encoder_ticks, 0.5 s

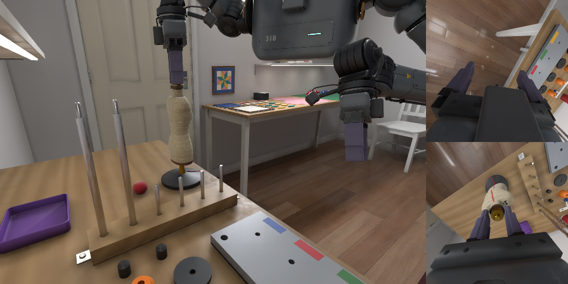R joints 131 32 -128 117 -62 24 -150, 441 -178 280, 0 0 -100, 66 75 0, 33. L joints 0 43 -43 142 30 -108 111, 329 224 122, 31 18 -93, 95 -10 30, 94. Torso joints 424. Base. Camera 860 217 297, -78 -54 -31, -56 83 -2
3535,2409,589,3374,1343,2320,345,33,2043,2538,1559,3662,2384,817,3306,94,424,0,0,2048

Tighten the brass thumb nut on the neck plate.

3535,2410,589,3374,1342,2319,349,0,2043,2538,1559,3663,2384,817,3307,94,424,0,0,2048
